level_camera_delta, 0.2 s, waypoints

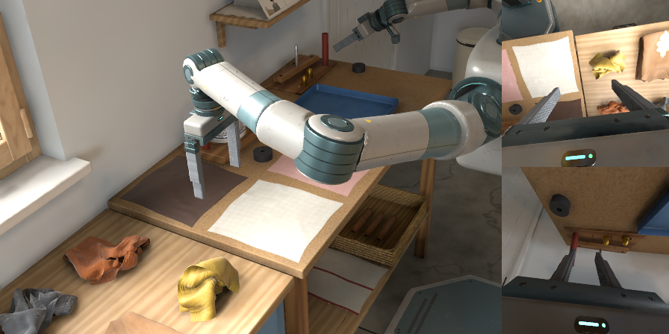R 263 865 2119, -61 62 50, -63 0 -77, 49. L -128 762 1157, 0 100 0, -53 0 -85, 128. Base. Camera 990, -4 54 84, 100 7 0

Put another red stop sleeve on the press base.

R482511560500502500500 L500500500 B500500500
